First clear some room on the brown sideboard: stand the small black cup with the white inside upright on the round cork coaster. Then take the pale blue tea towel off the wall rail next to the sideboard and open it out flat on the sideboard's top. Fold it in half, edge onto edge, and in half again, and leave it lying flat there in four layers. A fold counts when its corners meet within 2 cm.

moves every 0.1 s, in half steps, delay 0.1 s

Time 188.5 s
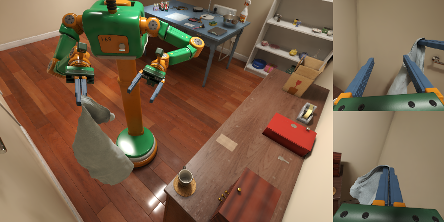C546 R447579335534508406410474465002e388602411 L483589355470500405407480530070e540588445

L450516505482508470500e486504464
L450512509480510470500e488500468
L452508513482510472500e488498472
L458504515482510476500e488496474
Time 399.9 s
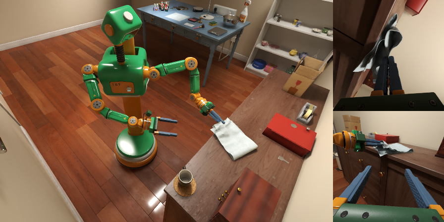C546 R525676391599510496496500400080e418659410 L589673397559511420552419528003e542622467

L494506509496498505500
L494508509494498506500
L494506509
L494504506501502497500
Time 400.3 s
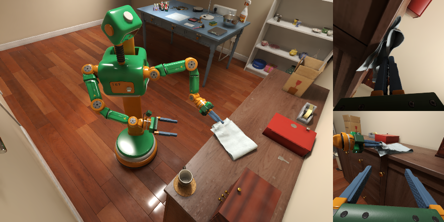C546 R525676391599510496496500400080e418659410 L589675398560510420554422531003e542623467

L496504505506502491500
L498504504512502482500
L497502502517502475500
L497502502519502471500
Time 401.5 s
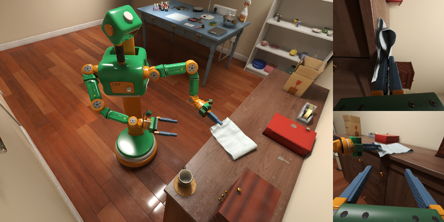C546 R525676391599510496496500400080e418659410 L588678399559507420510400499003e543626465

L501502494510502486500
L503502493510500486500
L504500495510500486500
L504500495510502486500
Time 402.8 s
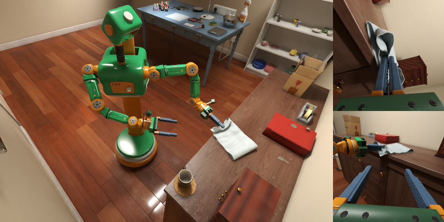C546 R525676391599510496496500400080e418659410 L591679395559507420487403482003e544628463

L496498505509500506500
L496498505510500508500
L496500508511500509500
L496500508511502509500
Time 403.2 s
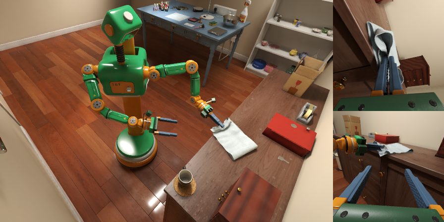C546 R525676391599510496496500400080e418659410 L590679396559514421491403476003e543625464

L494498506511502509500
L496498508510500508500
L496498508510500508500
L496498505512500507500
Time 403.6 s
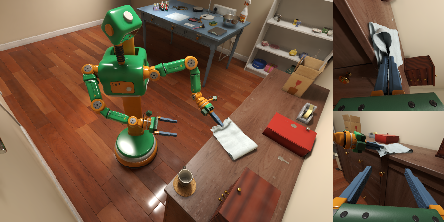C546 R525676391599510496496500400080e418659410 L590679398557525422498405468003e541619466

L496500505510500508500
L496500505506500506500
L496498505504500502500
L497498502
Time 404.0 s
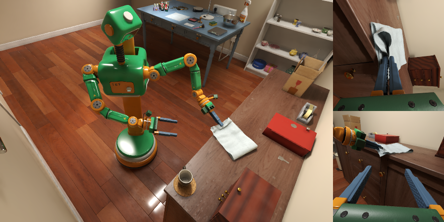C546 R525676391599510496496500400080e418659410 L589679398556533424503408462003e540615466

hold
hold
L498498501498500501510
L498496501498498501506
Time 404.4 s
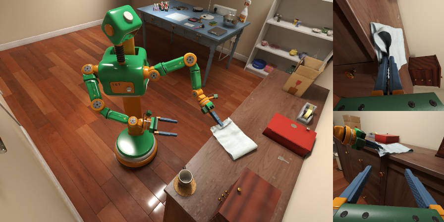C546 R525676391599510496496500400080e418659410 L589679398555534424503408461006e539615466

hold
L498496501498500501506
L498494501498500501500
L498494501498498501503
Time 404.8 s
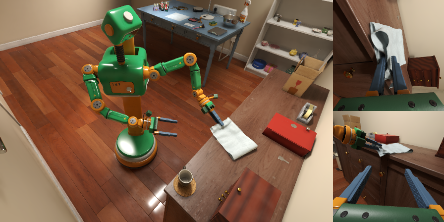C546 R525676391599510496496500400080e418659410 L589678398555534424505408462013e539615467

L497494502497498502500
L494496506497498502500
L493496512497498502500
L494496516497498502500
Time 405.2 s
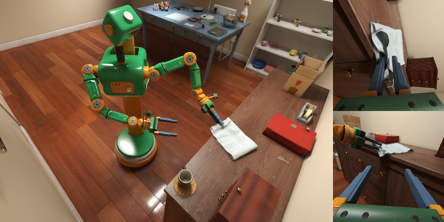C546 R525676391599510496496500400080e418659410 L589678399556533424507407464016e539614467

L492498517495498503500
L492500517495498503500
L492498517495498503500
L492496517494498502503
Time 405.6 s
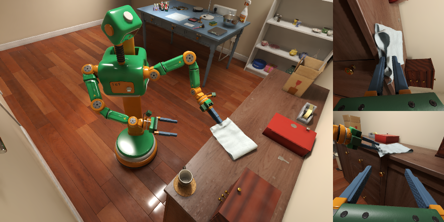C546 R525676391599510496496500400080e418659410 L588677403556532424510406467016e538613468

L493498519494498502500
L496498522493498500500
L496496527487498499500
L497496531483498499505
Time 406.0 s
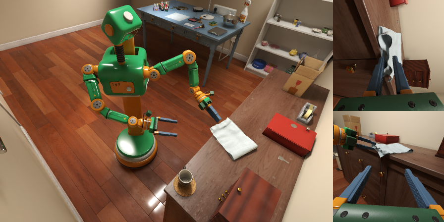C546 R525676391599510496496500400080e418659410 L587677407557528423511404473019e538613470

L498494533482498498500
L502494532482498498500
L513496527485498496500
L520496523488498493500
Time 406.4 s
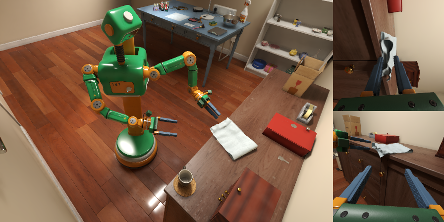C546 R525676391599510496496500400080e418659410 L587676414558517421510401487024e539617471

L519496518494500494500
L513496513495500496500
L506498508
hold
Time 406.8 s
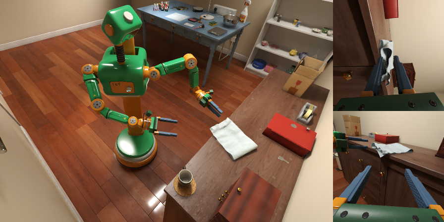C546 R525676391599510496496500400080e418659410 L591675417559510420506401492024e541620471

hold
L502496499500502500500
L505494497500504500500
L508492497499506498500
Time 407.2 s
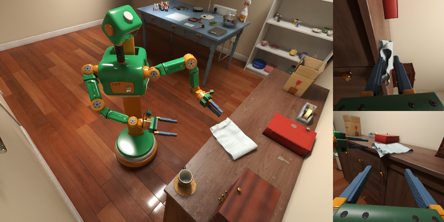C546 R525676391599510496496500400080e418659410 L592675417558510419506401492024e541621471

L511490495499508498500
L511490495500510500500
L510490493502510499500
L509492492499508498500
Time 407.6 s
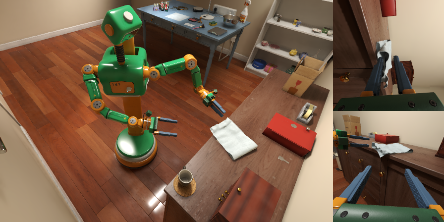C546 R525676391599510496496500400080e418659410 L595673415552510415505400492024e541621470

L508494490
L507496488499502498500
L506498487
L506498487500500500500
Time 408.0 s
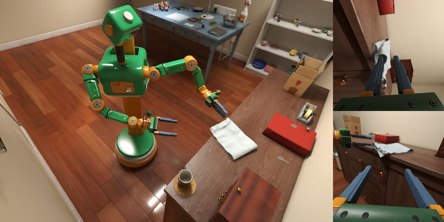C546 R525676391599510496496500400080e418659410 L597673412549509413504400492024e542622469

L506498487
L504500485
L503500486
L502498489
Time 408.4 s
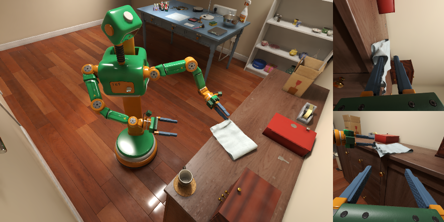C546 R525676391599510496496500400080e418659410 L598673409549509413504400492024e542624469

L503498493
L501498497
hold
hold
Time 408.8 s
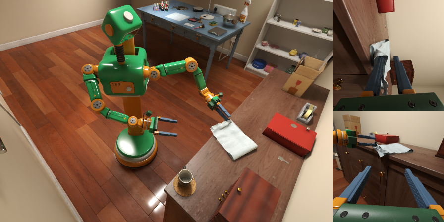C546 R525676391599510496496500400080e418659410 L599673407549509414504400492024e542624468

L494498506
L491500511501502502500
L489500517504502502500
L488498522504502502500
